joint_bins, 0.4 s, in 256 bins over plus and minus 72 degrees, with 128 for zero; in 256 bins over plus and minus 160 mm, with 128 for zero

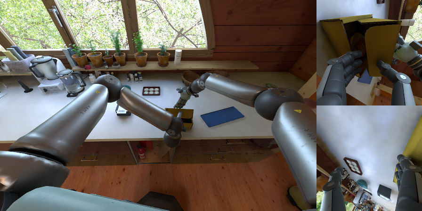R joints 90 15 -110 55 -37 12 -52, 784 -38 114, 40 42 -82, -88 -8 -47, 126, tips 0 -75 145, 23 74 147, 0 74 147, -23 74 147. L joints 89 5 -118 107 -59 -72 -6, 582 -51 117, 87 -17 -45, 44 -11 89, 34, tips 0 26 145, 23 -26 147, 0 -26 147, -23 -26 147. Torso joints 714. Base. Head 9 45. Camera 136 12 667, 70 11 -71, 16 -99 0

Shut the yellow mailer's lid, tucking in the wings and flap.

132 134 130 141 125 123 131 255 128 128 128 128 128 128 128 128 128 128 128 128 130 129 130 129 128 135 127 68 128 128 128 128 128 128 128 128 128 128 128 128 128 128 128 128 128 128
